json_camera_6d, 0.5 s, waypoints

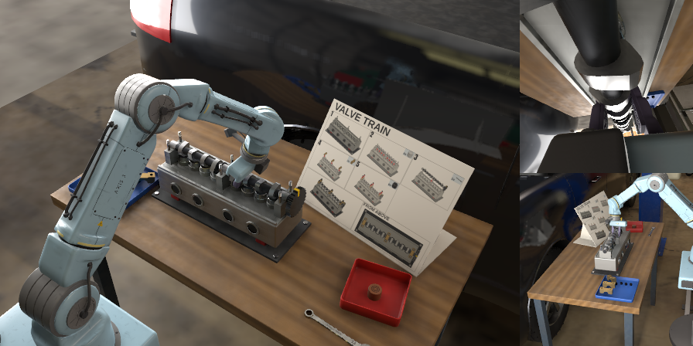R -39 9 1372, -25 62 75, -58 52 -63, 29. Base. Camera 1030, 0 -77 -64
{"arm": {"position": [-0.039, 0.009, 1.372], "rotation": [0.777, 0.589, -0.222, -0.576, 0.522, -0.629], "gripper": 0.029}, "base": [0.000, 0.000, 0.000]}

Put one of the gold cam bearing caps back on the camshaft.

{"arm": {"position": [-0.037, -0.005, 1.363], "rotation": [0.815, 0.418, -0.401, -0.576, 0.523, -0.628], "gripper": 0.029}, "base": [0.000, 0.000, 0.000]}
